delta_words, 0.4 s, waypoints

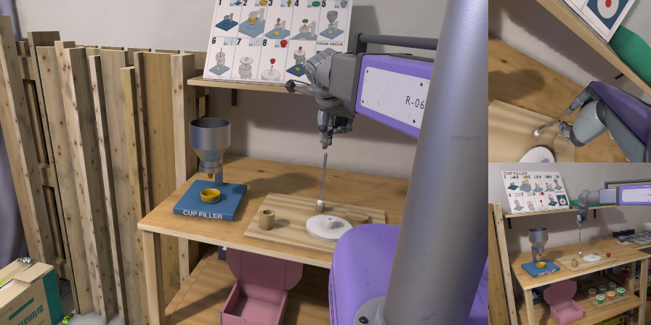R 227 288 914, 0 100 0, 57 0 82, 3, tips 16 32 121, 16 63 122, 6 36 86, -9 31 78, -18 32 70. Camera 1300, 1 36 93, 100 -3 0

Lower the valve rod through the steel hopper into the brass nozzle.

R left 1 down 9 open 4t499499502i499503500m500500501r500500499l500501501
